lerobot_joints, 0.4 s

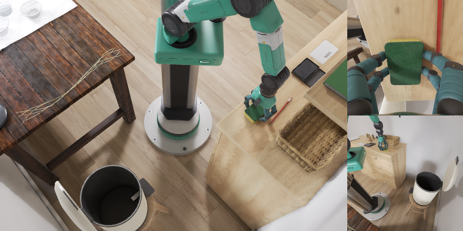R joints -50 38 116 0 26 8, 340 330 906, 0 0 -100, 74 67 0, 63, tips 18 -40 147, 18 38 147, -18 38 147, -18 -39 147. Torso joints 837. Camera 955 10 2080, -44 -2 -90, -4 100 0
{"j1.pos": -49.7, "j2.pos": 37.8, "j3.pos": 116.2, "j4.pos": -0.3, "j5.pos": 26.3, "j6.pos": 7.9, "grip.pos": 50, "thumb_x.pos": 18.2, "thumb_y.pos": -40.3, "thumb_z.pos": 146.7, "index_x.pos": 18.4, "index_y.pos": 38.5, "index_z.pos": 146.6, "middle_x.pos": -18.4, "middle_y.pos": 38.3, "middle_z.pos": 146.6, "ring_x.pos": -18.4, "ring_y.pos": -38.5, "ring_z.pos": 146.6, "t1.pos": 836.8}

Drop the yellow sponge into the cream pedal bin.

{"j1.pos": -49.7, "j2.pos": 38.3, "j3.pos": 116.4, "j4.pos": -0.2, "j5.pos": 25.5, "j6.pos": 7.8, "grip.pos": 37, "thumb_x.pos": 18.2, "thumb_y.pos": -31.8, "thumb_z.pos": 145.8, "index_x.pos": 18.4, "index_y.pos": 27.9, "index_z.pos": 145.1, "middle_x.pos": -18.4, "middle_y.pos": 27.9, "middle_z.pos": 145.1, "ring_x.pos": -18.4, "ring_y.pos": -28.5, "ring_z.pos": 145.1, "t1.pos": 836.7}
